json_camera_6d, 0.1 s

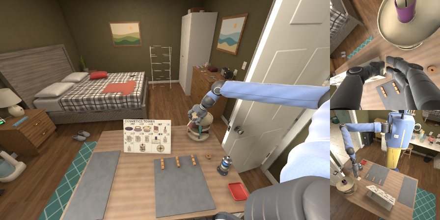R 223 75 966, -23 53 82, 81 57 -15, 0, tips 0 -10 176, 15 10 178, -15 10 177. Head -26 34. Camera 917, -2 -83 -56
{"arm": {"position": [0.223, 0.075, 0.966], "rotation": [0.547, -0.625, 0.556, 0.806, 0.573, -0.149], "gripper": 0.000, "thumb": [0.000, -0.010, 0.176], "index": [0.015, 0.010, 0.178], "middle": [-0.015, 0.010, 0.177]}, "head": [-0.446, 0.596]}

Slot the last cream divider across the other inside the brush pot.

{"arm": {"position": [0.261, 0.022, 0.978], "rotation": [0.405, -0.790, 0.460, 0.907, 0.409, -0.097], "gripper": 0.000, "thumb": [0.000, -0.004, 0.173], "index": [0.015, 0.005, 0.176], "middle": [-0.015, 0.005, 0.175]}, "head": [-0.445, 0.597]}
